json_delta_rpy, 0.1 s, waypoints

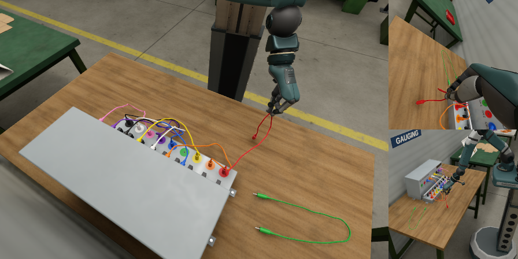R 516 227 1006, 14 -15 -98, 75 66 0, 0, tips 16 38 126, 18 52 126, 6 45 63. Camera 929 135 1447, -51 -20 -83, -35 94 -1

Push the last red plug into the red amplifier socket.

{"arm": {"position": {"x": 1.0, "y": -0.2, "z": 0.2}, "rotation": {"roll": 0.3, "pitch": 0.2, "yaw": -0.3}, "thumb": {"thumb_x": 0.7, "thumb_y": 21.4, "thumb_z": -7.9}, "index": {"index_x": 1.4, "index_y": -19.5, "index_z": -8.7}, "middle": {"middle_x": 0.0, "middle_y": -0.2, "middle_z": 0.6}}}
